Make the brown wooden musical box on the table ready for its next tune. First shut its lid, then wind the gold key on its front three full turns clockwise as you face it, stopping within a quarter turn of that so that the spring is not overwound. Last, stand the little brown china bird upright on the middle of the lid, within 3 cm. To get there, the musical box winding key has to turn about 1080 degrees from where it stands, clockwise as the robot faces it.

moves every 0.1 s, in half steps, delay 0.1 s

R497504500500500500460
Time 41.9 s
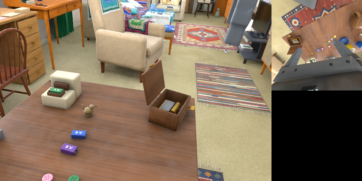C530 R539522340495600507464505407110e628486378

R494510515499508502460
R487518538499518504460
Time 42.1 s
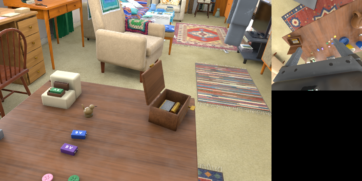C530 R539522340494600507464504407110e628486378

R482530566497532508500
R477542590496544512500
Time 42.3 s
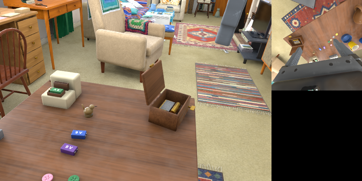C530 R538524345493600507456503410105e629486378

R475550606498552513460
R475552613497558515460e547516524
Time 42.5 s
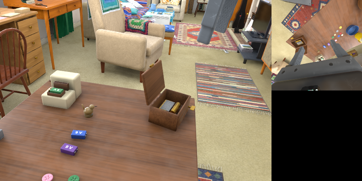C530 R535529356490599507440499420087e633487380

R474552617497558515460
R475552620497558515465
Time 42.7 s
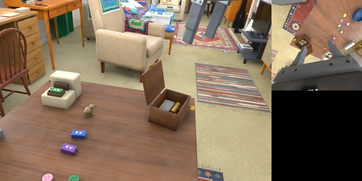C530 R533534368486599508424495435069e636489383

R473552619495558516500
R473552619493558517500
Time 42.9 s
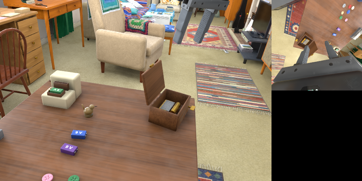C530 R531540381483598510412489453051e638490384

R474552617490558517500
R473552619490558517500e515532531
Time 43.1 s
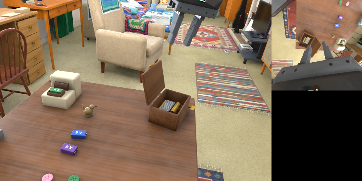C530 R528545393479597511405483473038e639492386

R473552619489558519500
R473552619489556519500
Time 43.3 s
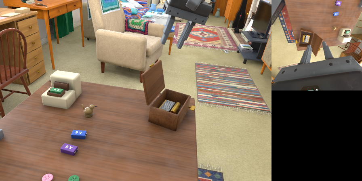C530 R526551406475596512403476495038e639496389

R475550613490554517500
R475548606490550517500
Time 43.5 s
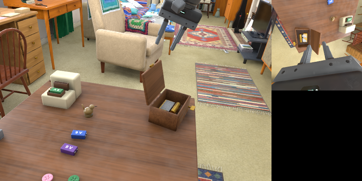C530 R524556419472595514406469516038e638499393

R479538586492542514500
R484528563495530511500
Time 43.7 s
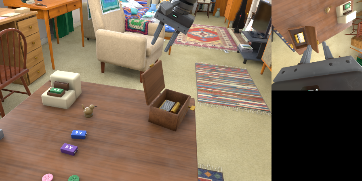C530 R522561430468594516413465534038e637503395

R490516535498516506500
hold
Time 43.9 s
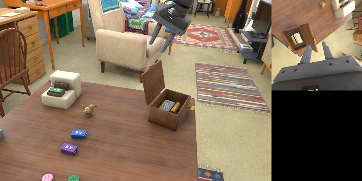C530 R521563435467593517418463543038e635505397

R496504502
hold
hold
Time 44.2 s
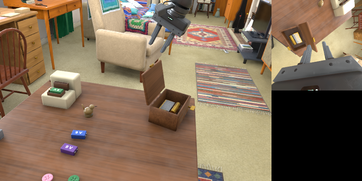C530 R521563436467593518418462543038e635506397

hold
R494504501
R493506500
R493508500
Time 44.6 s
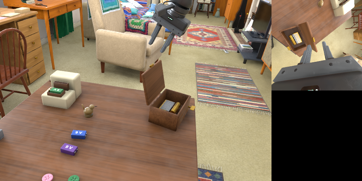C530 R521563436467593518418462543038e635506397

hold
hold
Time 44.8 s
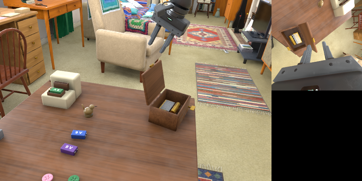C530 R520564436467593518418462543038e634506397

hold
Re511490495
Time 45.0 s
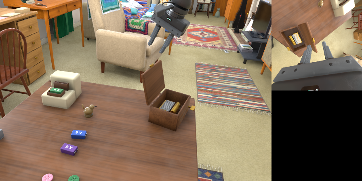C530 R520564436467593518418462543038e634506397

Re504470478
Re496454465
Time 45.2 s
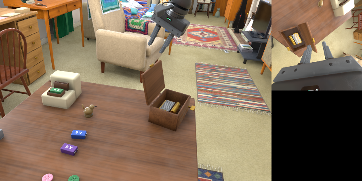C530 R520564436467593518418462543038e634505396

R497504500500502500500e492450460
Re492454460
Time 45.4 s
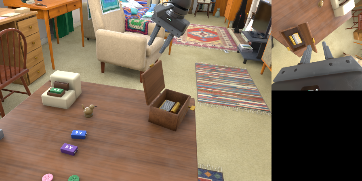C530 R520564436467593518418462543038e633500393

Re489458460
R496504502e487462461
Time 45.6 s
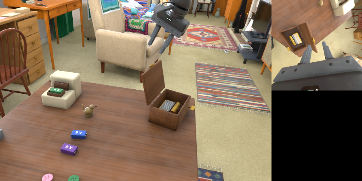C530 R520564436467593518418462544038e630496388

R495510504e489476475
R493528507e497502500
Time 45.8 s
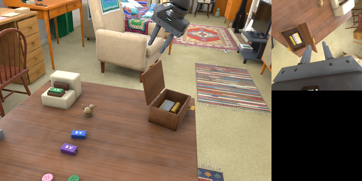C530 R520564436467593518418462544038e628491384

R489548512498500499500e499520519
R488560513
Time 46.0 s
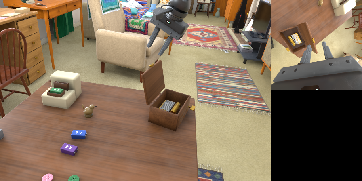C530 R519568437467593517418463544038e626491383

R489562512500500497500
R494558508
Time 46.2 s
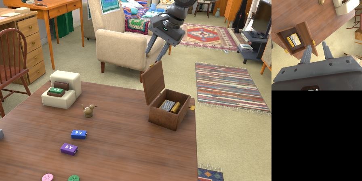C530 R519574438467593517418463544038e625494385

R500552503
R510546497
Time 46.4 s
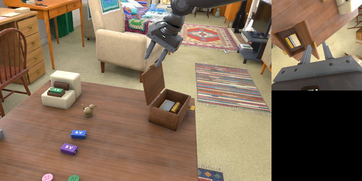C530 R518579439468593517418464544038e623497387

R522538486502500504500
R539518477505500511500
